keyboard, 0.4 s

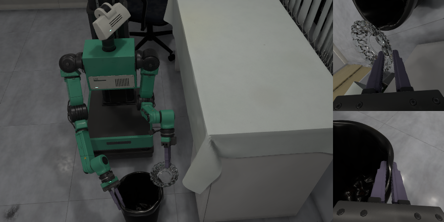R -201 1390 721, 46 59 -67, -83 1 -56, 9. L 19 1250 863, 3 78 -62, 29 59 75, 17. Camera 1631, 1 72 70, 100 -1 0

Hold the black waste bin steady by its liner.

R> x9 L> x17
